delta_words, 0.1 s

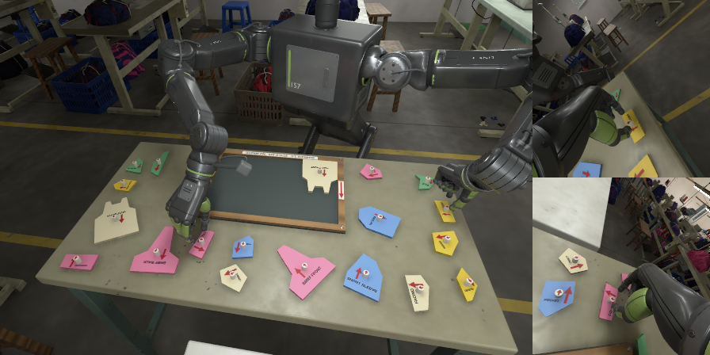R -178 561 412, -2 100 -3, -50 -3 -87, 14, tips 15 26 124, 15 68 126, 6 43 74, -10 40 66, -22 39 59. L 441 558 496, 0 100 2, -20 3 -98, 14, tips 15 -26 124, 16 -67 125, 6 -44 74, -10 -40 66, -21 -39 60. Base. Camera 608, -2 69 73, 100 3 0

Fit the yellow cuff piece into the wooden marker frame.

R right 0 close 1t500500500i500500500m500500499r500501499l500500500 L down 6 close 3t500496500i500503500m500500500r500500499l500500499 B500500500
